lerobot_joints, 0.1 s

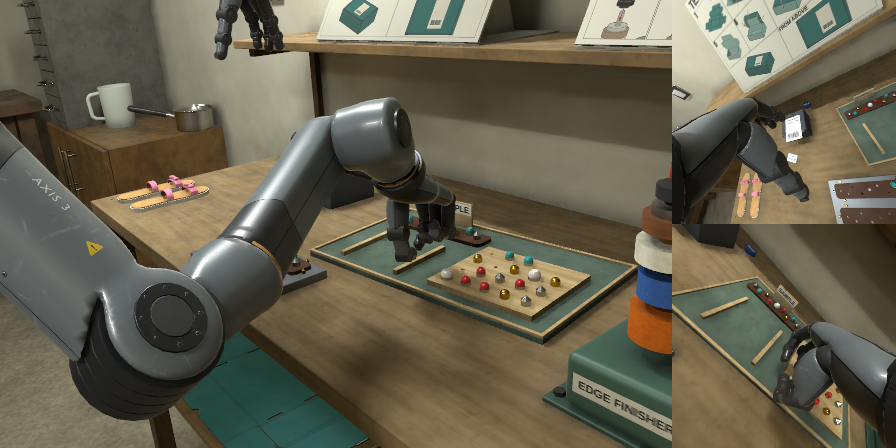R joints 5 42 -3 106 32 -69 19, 574 -398 48, 1 0 -100, 100 -6 1, 8, tips 17 30 108, 25 63 109, 6 44 75, -13 41 66. L joints 103 30 -70 68 -109 82 -120, 619 -94 323, 0 0 -100, -100 0 0, 96, tips 17 13 122, 29 -106 123, 6 -107 125, -18 -107 121. Torso joints 649. Camera -114 -773 392, 75 56 -35, 57 -82 -8
{"right_j1.pos": 5.0, "right_j2.pos": 42.2, "right_j3.pos": -2.8, "right_j4.pos": 106.4, "right_j5.pos": 32.0, "right_j6.pos": -69.0, "right_j7.pos": 19.3, "right_grip.pos": 8, "right_thumb_x.pos": 17.2, "right_thumb_y.pos": 29.6, "right_thumb_z.pos": 107.7, "right_index_x.pos": 25.5, "right_index_y.pos": 63.4, "right_index_z.pos": 109.0, "right_middle_x.pos": 5.6, "right_middle_y.pos": 43.8, "right_middle_z.pos": 74.9, "right_ring_x.pos": -13.2, "right_ring_y.pos": 40.7, "right_ring_z.pos": 66.3, "left_j1.pos": 103.1, "left_j2.pos": 30.5, "left_j3.pos": -70.3, "left_j4.pos": 68.0, "left_j5.pos": -108.8, "left_j6.pos": 81.9, "left_j7.pos": -120.0, "left_grip.pos": 100, "left_thumb_x.pos": 16.8, "left_thumb_y.pos": 12.6, "left_thumb_z.pos": 122.0, "left_index_x.pos": 29.1, "left_index_y.pos": -106.0, "left_index_z.pos": 123.5, "left_middle_x.pos": 5.6, "left_middle_y.pos": -106.9, "left_middle_z.pos": 124.6, "left_ring_x.pos": -18.0, "left_ring_y.pos": -107.0, "left_ring_z.pos": 121.0, "t1.pos": 649.2}

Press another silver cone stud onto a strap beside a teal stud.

{"right_j1.pos": 8.3, "right_j2.pos": 46.1, "right_j3.pos": -0.3, "right_j4.pos": 97.8, "right_j5.pos": 41.2, "right_j6.pos": -66.1, "right_j7.pos": 9.1, "right_grip.pos": 8, "right_thumb_x.pos": 17.3, "right_thumb_y.pos": 29.7, "right_thumb_z.pos": 107.7, "right_index_x.pos": 25.0, "right_index_y.pos": 63.6, "right_index_z.pos": 109.0, "right_middle_x.pos": 5.6, "right_middle_y.pos": 43.8, "right_middle_z.pos": 75.0, "right_ring_x.pos": -13.2, "right_ring_y.pos": 40.6, "right_ring_z.pos": 66.4, "left_j1.pos": 103.0, "left_j2.pos": 30.5, "left_j3.pos": -70.3, "left_j4.pos": 68.0, "left_j5.pos": -108.8, "left_j6.pos": 81.9, "left_j7.pos": -120.1, "left_grip.pos": 100, "left_thumb_x.pos": 16.8, "left_thumb_y.pos": 12.6, "left_thumb_z.pos": 122.0, "left_index_x.pos": 29.1, "left_index_y.pos": -106.0, "left_index_z.pos": 123.5, "left_middle_x.pos": 5.6, "left_middle_y.pos": -106.9, "left_middle_z.pos": 124.6, "left_ring_x.pos": -18.0, "left_ring_y.pos": -107.0, "left_ring_z.pos": 121.0, "t1.pos": 649.2}
